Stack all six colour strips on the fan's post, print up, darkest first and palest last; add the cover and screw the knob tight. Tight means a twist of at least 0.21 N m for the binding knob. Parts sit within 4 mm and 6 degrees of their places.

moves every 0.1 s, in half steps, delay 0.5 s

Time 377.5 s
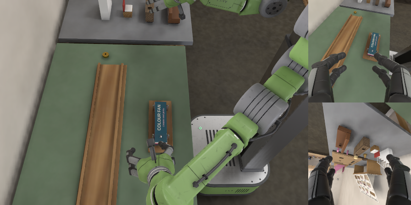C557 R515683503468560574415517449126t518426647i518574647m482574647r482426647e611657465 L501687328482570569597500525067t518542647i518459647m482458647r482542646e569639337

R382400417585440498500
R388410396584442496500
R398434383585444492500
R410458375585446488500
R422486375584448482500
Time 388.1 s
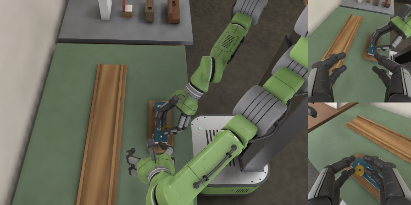C557 R516710361446572456436499577018t518483646i518517646m482519647r482481647e590656453 L501687328482570569597500525067t518542647i518459647m482458647r482542646e569641337

R502508502
R502504502498500500500r500518494
R502504502m500482493
R500502500
R502502500r500519493
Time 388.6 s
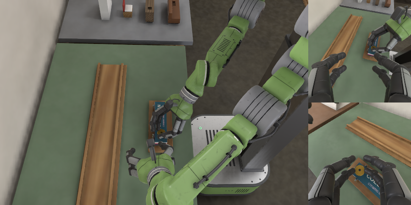C557 R512710357446572456436500577018t518483646i518517646m482519647r482481647e587656449 L501687327482570569597500525067t518542647i518459647m482458647r482542646e569641337

R506502501
R505502505m500481493
R503500507
R499500506r500520492
R498500502m500480492
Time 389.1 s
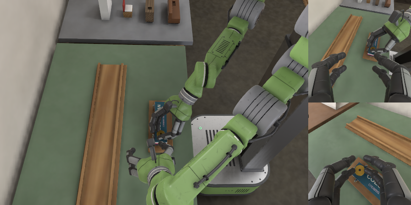C557 R511712357446572455436500577018t518483646i518517646m482519647r482481647e587657449 L501687328482570569597500525067t518542647i518459647m482458647r482542646e569641337

R500502500
R502506500r500521492
hold
Rm500479492r500521492
hold
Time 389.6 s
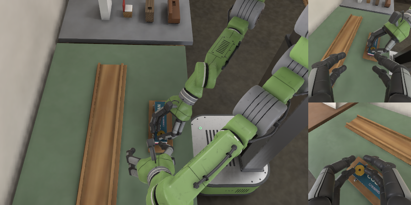C557 R512713357447572455436500577018t518483646i518517646m482519647r482481647e587657449 L501687328482570569597500525067t518542647i518459647m482458647r482542646e569641338

Rr500522491
Rt500498500i500502500m500481492r500520492
Rt500492500i500508500m500487493r500514493 L506494491
Rt500487500i500513500m500493494r500507494 L508488477
R502502502505494495500m500495495r500505495 L510482467
R502500502512484488500m500497496r500503496 L512480464
R499498504517478483500m500499498r500502498 L514480466
